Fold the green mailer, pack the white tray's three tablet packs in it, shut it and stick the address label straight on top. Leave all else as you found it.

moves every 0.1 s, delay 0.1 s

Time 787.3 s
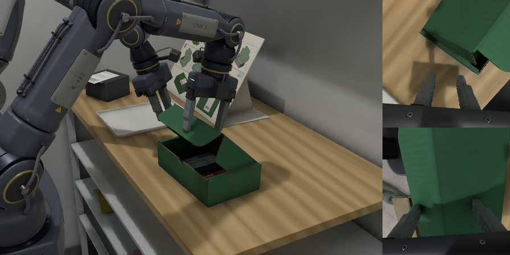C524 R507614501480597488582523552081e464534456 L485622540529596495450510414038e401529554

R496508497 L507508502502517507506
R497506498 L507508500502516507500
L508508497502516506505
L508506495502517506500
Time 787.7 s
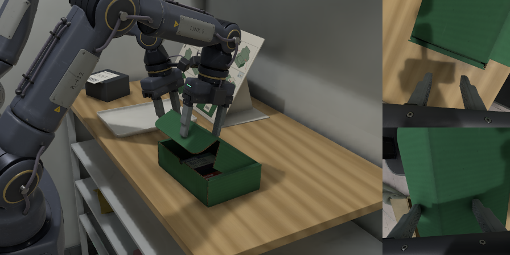C524 R506617501481597488583522552081e464534456 L488626540517598492429506430049e410534557

L508505493502516507500
L510508490502512505500
L512512487501507503500
L508513491500503501500
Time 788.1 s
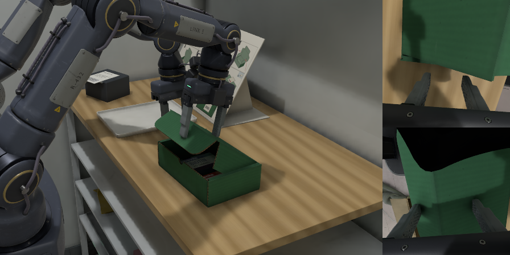C524 R506617501481597488583522552081e464534456 L493630537506599492416501446049e420541555

R499500500500500500497 L502512497500501500500
R499502500502500497500 L499507500
R500504500504500494500 L499506500
R500504500505500493495
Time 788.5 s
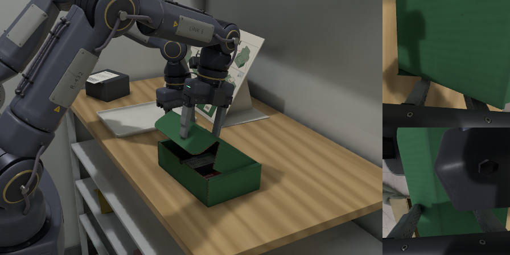C524 R506618501484598490583519552079e463532454 L494633535506599491415500447049e421542555

R500504500505500493494
R500504500504500493500
R501504500504500493495
R502504501505500492500
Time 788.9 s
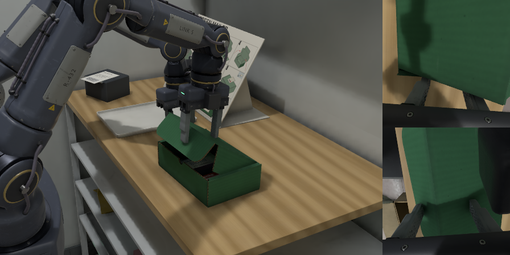C524 R506619501494600496584507553069e459529450 L494633535506599491415500448049e421542555

R502504501505501492494
R502503501504501492500
R503503501504500492492
R503503502505500492500
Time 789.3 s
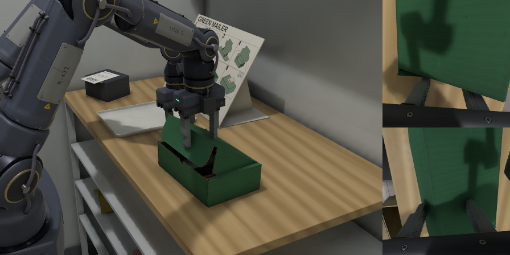C524 R506621501506600503585493552058e456527447 L494633535506599491415500447049e421542555

R503503501505500493500
hold
R501502501501500497500
R501504500502500495500
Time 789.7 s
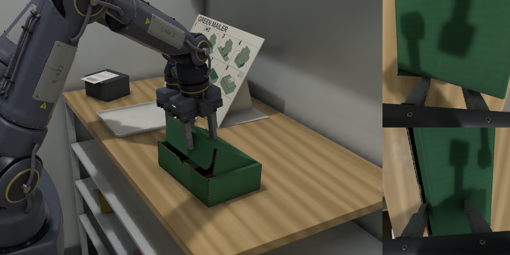C524 R507622502513599508584484552055e454526445 L494633535506599491415500447049e421542555

R499506500504500493500
R499508499505500492500
R498508499505500492500
R499508499505500492500
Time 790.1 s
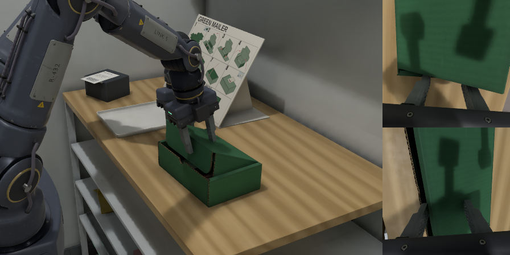C524 R506625501522597513582474551055e451524443 L494633535506599491415500447049e421542555

R499508499505500492500
R499505500503500495500
hold
hold
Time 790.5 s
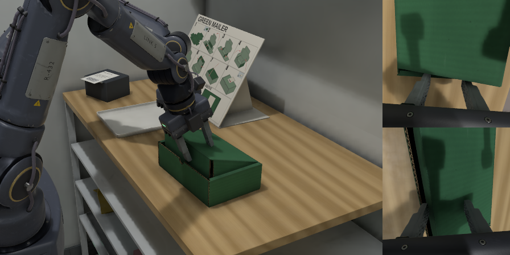C524 R506628501530594518579465550055e450523443 L494633535506599491415500447049e421542555

R499500499497500505508
R497500497493499510523
R495502495491499513500
R492505494491499514525 L497503501501500500500
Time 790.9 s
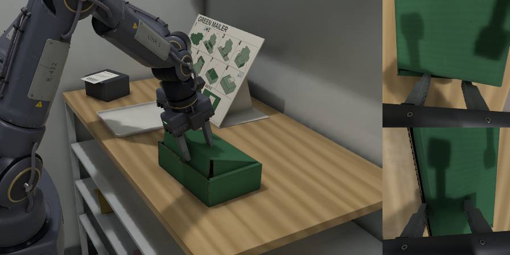C524 R505627500521597513582476552056e453525444 L494633535506599491415500447049e421542555

R492506494491500515500 L491488508502501498500
R494505496492500514500 L483472518504502495496
R495505498495500508500 L475473529506502491500
R496507498498500503500 L468487536508503488494
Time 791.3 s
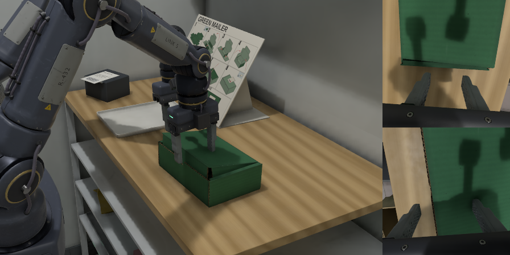C524 R503629498502600501584498554081e459528448 L490625540511599495414507449049e410535557

R497507499 L464494540509503487500
R498506499 L465496539509503488495
R499507499 L465497541510504487500
R499507499 L465497540510504487500
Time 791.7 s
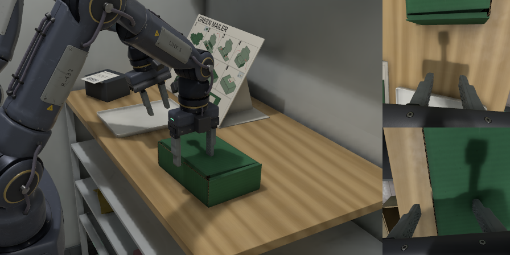C524 R502632498501600501584499554081e460529449 L475623558530595507415530456040e387526558

L466497539509503487500
L465497540509503487495
L465496540509502488500
L465496540509500488500
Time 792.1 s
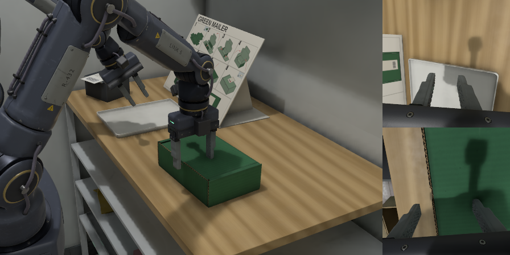C524 R502633498501600501584499554081e460529449 L460622576549585518422552466035e368523555

L465496541508497489500
L465497540507493490497
L474497530506493493500
L483498519504495496500e498497492
